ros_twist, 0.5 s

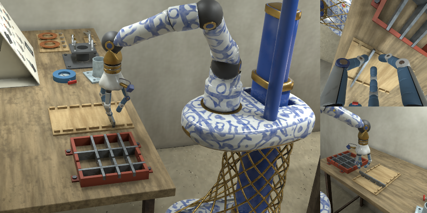R 497 -28 933, -1 0 -100, 99 -15 0, 29, tips 0 -23 146, 19 11 147, -19 11 146. Base. Camera 1055 1457 1780, -40 -79 -46, -90 42 5

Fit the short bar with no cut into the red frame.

twist: {linear: {x: -0.028, y: -0.174, z: -0.025}, angular: {x: 0.02, y: 0.00, z: 0.00}}
gripper: {position: 0.029}
thumb: {thumb_x: 0.000, thumb_y: 0.000, thumb_z: 0.000}
index: {index_x: 0.000, index_y: 0.000, index_z: 0.000}
middle: {middle_x: 0.000, middle_y: 0.000, middle_z: 0.000}
cmd_vel: {linear: {x: 0.000, y: 0.000}, angular: {z: 0.000}}
